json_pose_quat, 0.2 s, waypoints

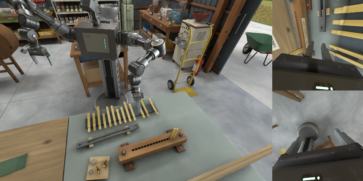R 409 -333 270, 0 0 -100, 0 -100 0, 110. L 664 429 118, 61 25 -75, -76 -7 -64, 26. Base. Camera 1182 439 769, -74 -5 -67, -9 100 3
{"right": {"position": [0.409, -0.333, 0.270], "rotation": [0.000, 1.000, 0.000, 0.000], "gripper": 0.110}, "left": {"position": [0.664, 0.429, 0.118], "rotation": [0.314, -0.713, 0.606, -0.162], "gripper": 0.026}, "base": [0.000, 0.000, 0.000]}

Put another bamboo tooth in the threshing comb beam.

{"left": {"position": [0.637, 0.387, 0.104], "rotation": [0.273, -0.570, 0.772, -0.066]}}
